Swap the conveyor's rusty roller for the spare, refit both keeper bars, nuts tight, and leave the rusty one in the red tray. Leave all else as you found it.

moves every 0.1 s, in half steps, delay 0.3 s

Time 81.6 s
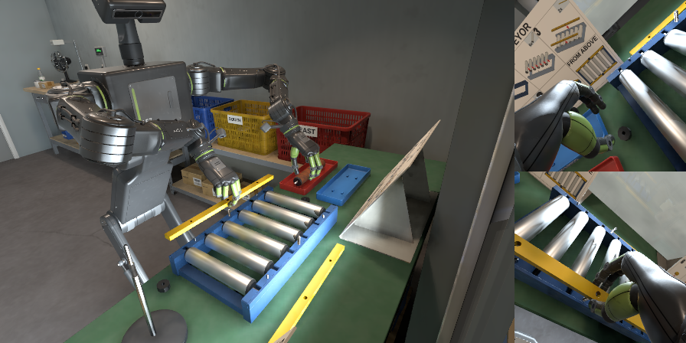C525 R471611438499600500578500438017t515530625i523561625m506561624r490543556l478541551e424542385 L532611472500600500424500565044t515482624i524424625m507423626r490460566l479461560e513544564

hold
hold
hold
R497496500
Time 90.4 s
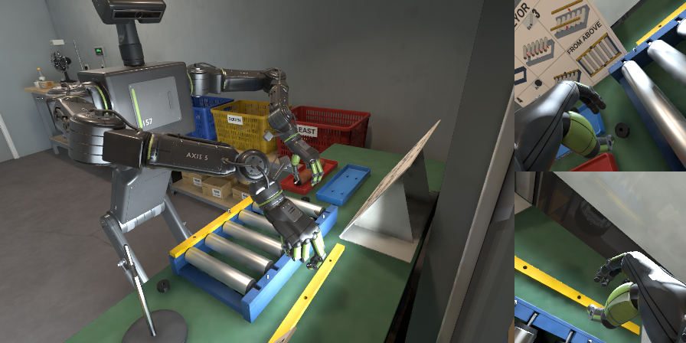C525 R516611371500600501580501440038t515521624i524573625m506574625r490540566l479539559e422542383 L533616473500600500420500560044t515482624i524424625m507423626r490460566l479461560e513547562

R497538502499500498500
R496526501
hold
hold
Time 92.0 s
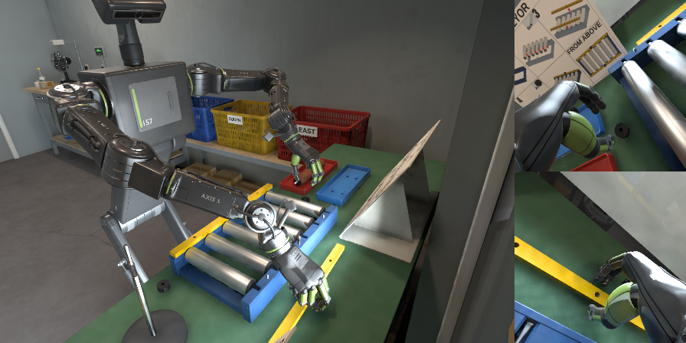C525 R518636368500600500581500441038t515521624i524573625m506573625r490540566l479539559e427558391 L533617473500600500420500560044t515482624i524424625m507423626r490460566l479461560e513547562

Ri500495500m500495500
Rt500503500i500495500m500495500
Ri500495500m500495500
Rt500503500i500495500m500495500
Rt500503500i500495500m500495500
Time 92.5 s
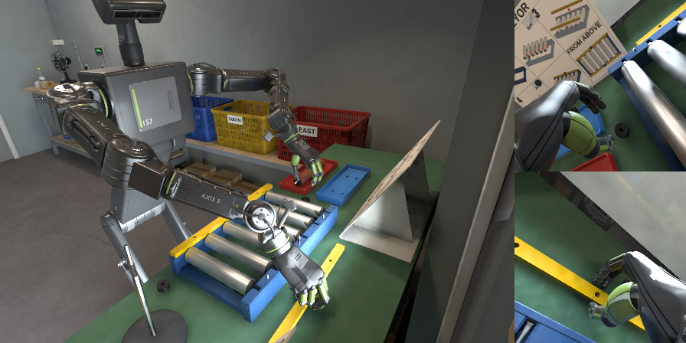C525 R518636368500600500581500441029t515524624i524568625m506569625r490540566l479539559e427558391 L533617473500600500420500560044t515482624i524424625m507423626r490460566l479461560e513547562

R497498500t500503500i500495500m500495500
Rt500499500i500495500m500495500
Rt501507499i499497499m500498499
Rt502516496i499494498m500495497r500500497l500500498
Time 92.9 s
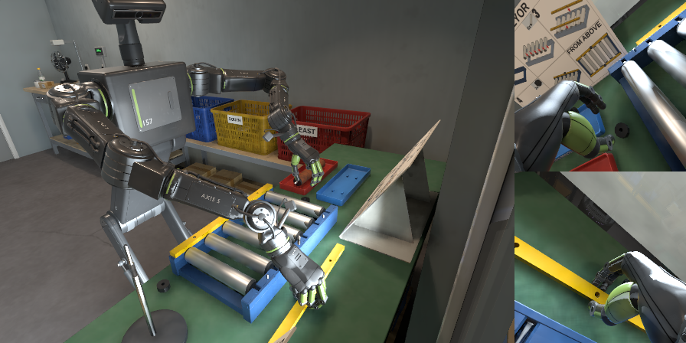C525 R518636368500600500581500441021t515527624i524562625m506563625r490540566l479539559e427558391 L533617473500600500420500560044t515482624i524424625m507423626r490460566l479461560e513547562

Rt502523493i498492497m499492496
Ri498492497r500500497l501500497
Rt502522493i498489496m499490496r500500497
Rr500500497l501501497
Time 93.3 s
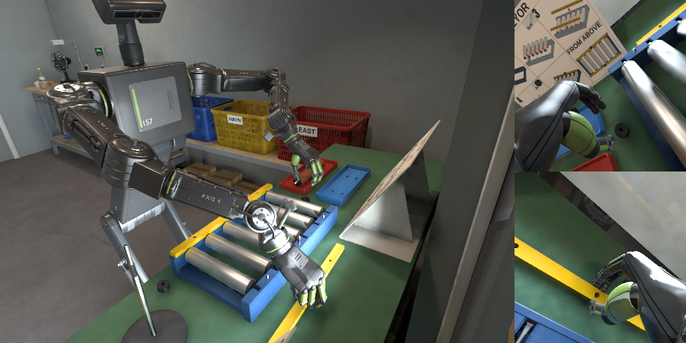C525 R518636368500600500581500441018t515527624i524560625m506560625r490540565l479539559e428558391 L533617473500600500420500560044t515482624i524424625m507423626r490460566l479461560e513547562

Rr500500497
hold
R496494501r500501497l500500498
R496480501
R497458500
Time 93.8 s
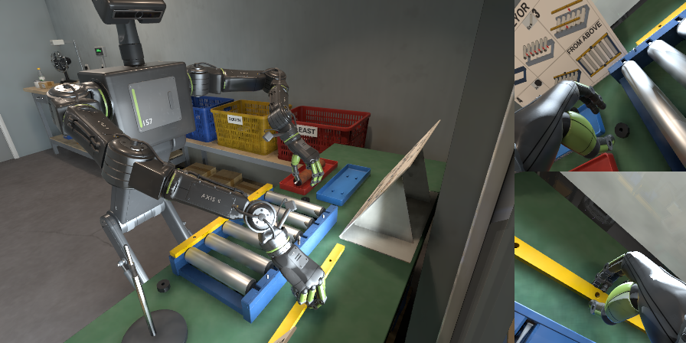C525 R518636368500600500581500441017t515529624i523560625m506560625r490540560l479540554e428558391 L533617473500600500420500560044t515482624i524424625m507423626r490460566l479461560e513547562

R497436500r499501498l500501499
R496422501
R496414501
R497412502500502500500r500502499l500501499
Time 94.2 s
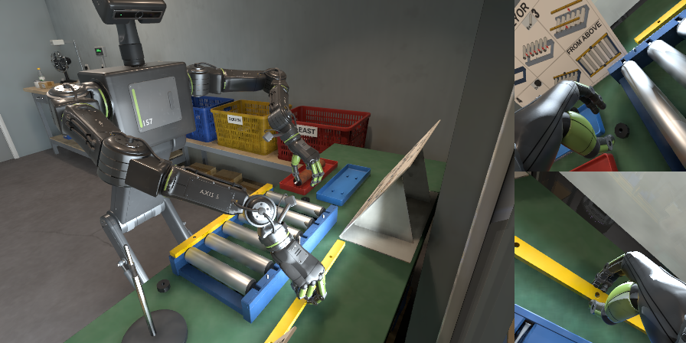C525 R518631368500600500581500441017t515529624i523560625m506560625r490541558l479540552e427556390 L533617472500600500420500560044t515482624i524424625m507423626r490460566l479461560e513547562

R497416512e497450490
R498424527e498452494
R499450554e507466502
R499474574500502500500
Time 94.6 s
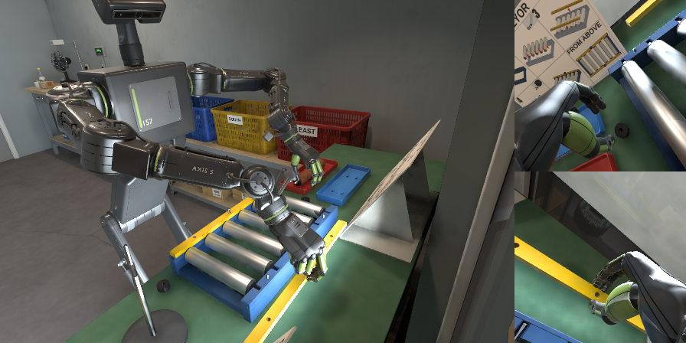C525 R518614369501600500580499440017t515529624i523560625m506560625r490543556l478541551e423546385 L533617473500600500420500560044t515482624i524424625m507423626r490460566l479461560e513547562

R499490581
R500496578
R499496571
R497498562
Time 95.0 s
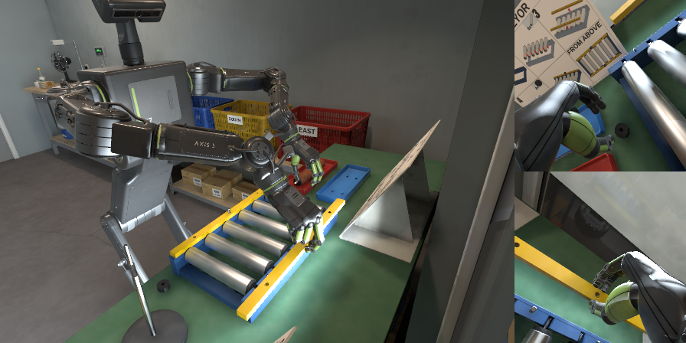C525 R518606381501600500579499439017t515529624i523560625m506560625r490543556l478542551e424538384 L533617473500600500420500560044t515482624i524424625m507423626r490460566l479461560e513546562

R497504552501502502500e519498518
R496510541
R497514525
R497516510
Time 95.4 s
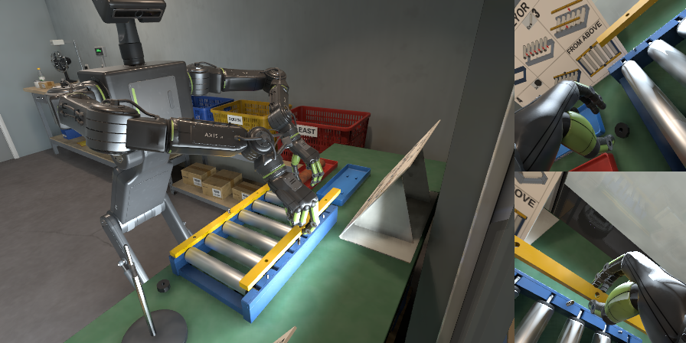C525 R519606396501600500579499439017t515529624i523560625m506560625r490543556l478542551e427538387 L533617473500600500420500560044t515482624i524424625m507423626r490460566l479461560e513547562

R497510502
hold
hold
hold
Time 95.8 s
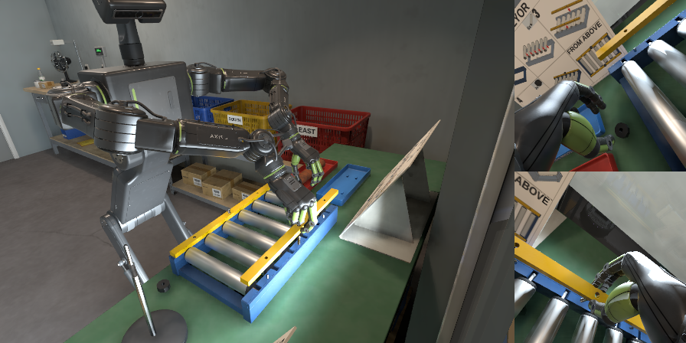C525 R519610400500600500579500438017t515529624i523560625m506560625r490543556l478542551e429539389 L533617473500600500420500560044t515482624i524424625m507423626r490460566l479461560e513547562

R497500500500498500500
R498506497
R498510497500498497500
R497508500
R496508501
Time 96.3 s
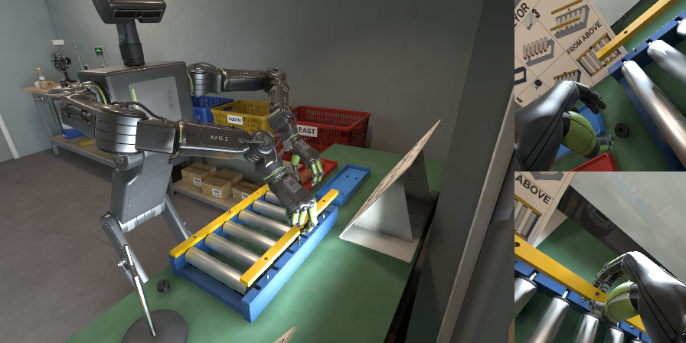C525 R519610400500600500579500439017t515529624i523560625m506560625r490543556l478542551e429540389 L533617473500600500420500560044t515482624i524424625m507423626r490460566l479461560e513547562

R496506501
R497506500
R497506500
R497506500
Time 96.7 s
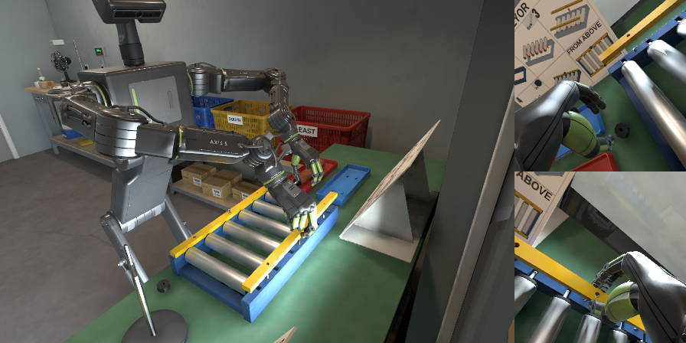C525 R519613400501600500580499440017t515529624i523560625m506560625r490543556l478542551e429541389 L533617473500600500420500560044t515482624i524424625m507423626r490460566l479461560e513547562

R497504500
hold
Rt501521493
hold
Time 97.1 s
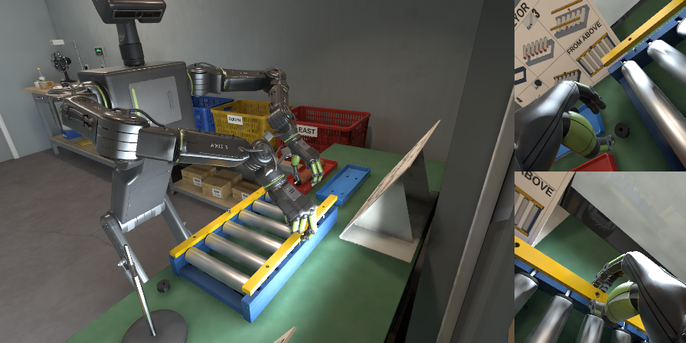C525 R519615400501600500580499440017t515529624i523560625m506560625r490543556l478542551e429543390 L533617473500600500420500560044t515482624i524424625m507423626r490460566l479461560e513547562

hold
R497502500
R497508500
R496512501
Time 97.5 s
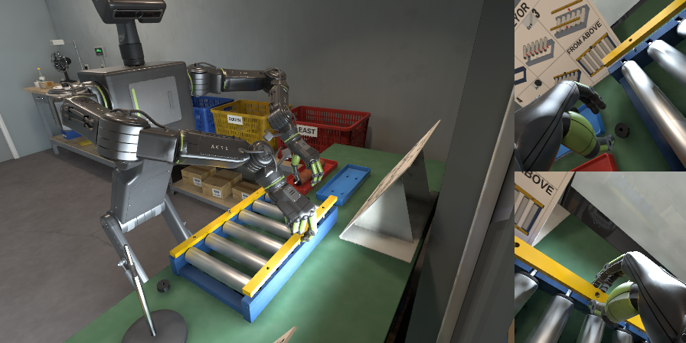C525 R519616400501600500580499440017t514529624i523560625m506560625r490543556l478542551e429543390 L533617473500600500420500560044t515482624i524424625m507423626r490460566l479461560e513547562

R497510500
R497508500
R497504500
R496508501
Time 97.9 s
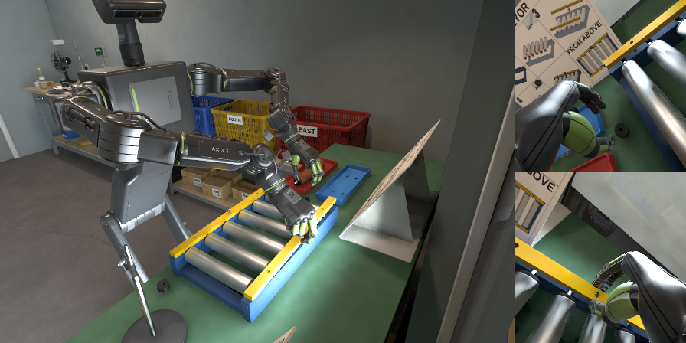C525 R519618400501600500580499440017t514529624i523560625m506560625r490543556l478542551e430545390 L533617473500600500420500560044t515482624i524424625m507423626r490460566l479461560e513547562

R497510500e504504505
R496514498e504504505
R494516499e504506505
hold
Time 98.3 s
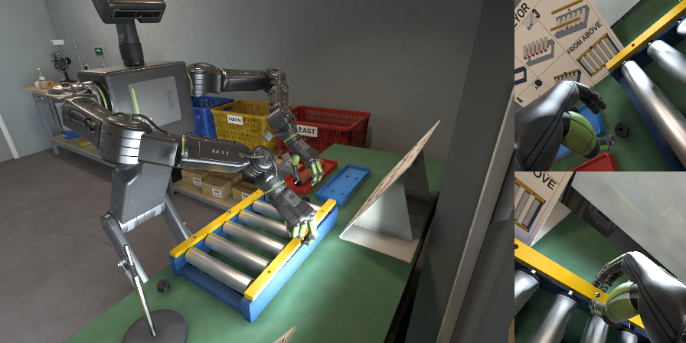C525 R519619400501600500580499440017t514529624i523560625m506560625r490543556l478542551e430546390 L533616473500600500420500560044t515482624i524424625m507423626r490460566l479461560e513547562

hold
hold
hold
R494506499
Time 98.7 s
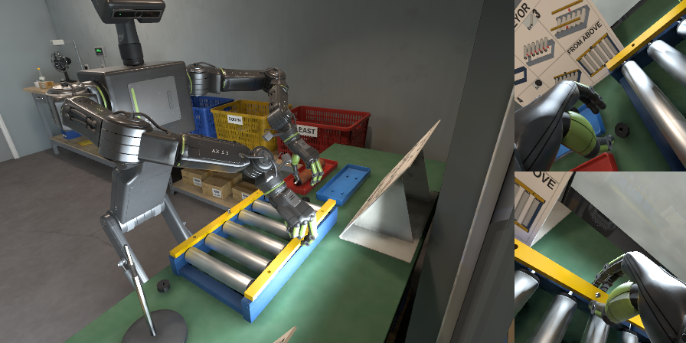C525 R519619400502600500580499440016t514528624i523559625m506560625r490543556l478542551e430545391 L533616473500600500420500560044t515482624i524424625m507423626r490460566l479461560e513547562

R494500499
R496494501
R496488501
R494482499t503522493i499491497
R494478499
R496484501
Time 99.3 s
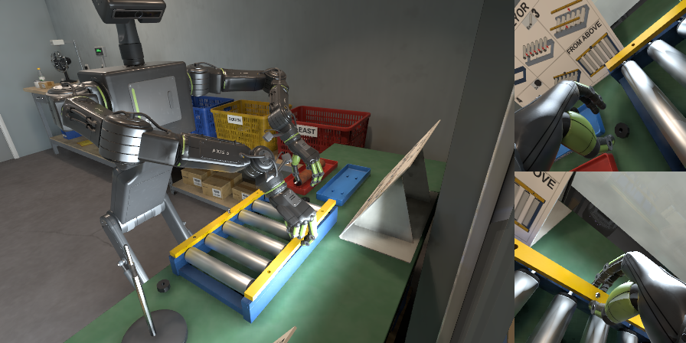C525 R519619400501600500580499440017t514528624i523559625m506560625r490543556l478542551e430545390 L533617473500600500420500560044t515482624i524424625m507423626r490460566l479461560e513547562

R497492500
hold
hold
hold
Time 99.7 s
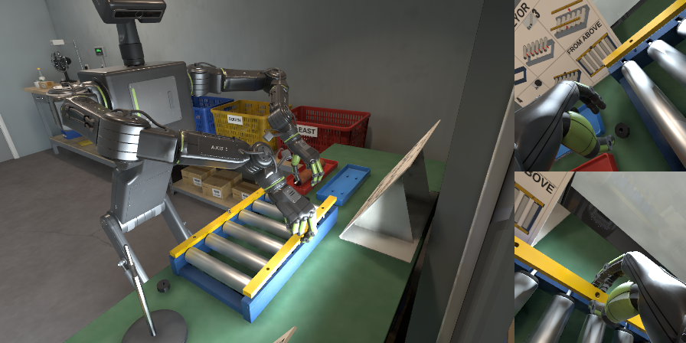C525 R519617400501600500580499440017t515528624i524560625m506560625r490543556l478542551e429543390 L533616473500600500420500560044t515482624i524424625m507423626r490460566l479461560e513547562

R496494501500502500500
hold
R497496500500504500500
hold
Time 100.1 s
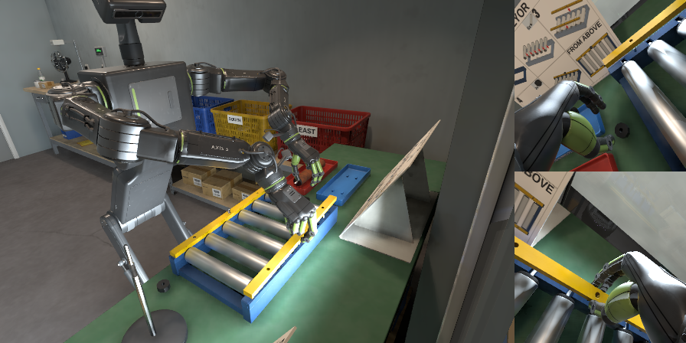C525 R519617400501600500580499440017t514528624i524560625m506560625r490543556l478542551e430543390 L533617473500600500420500560044t515482624i524424625m507423626r490460566l479461560e513547562

hold
hold
R497500500
R496506501
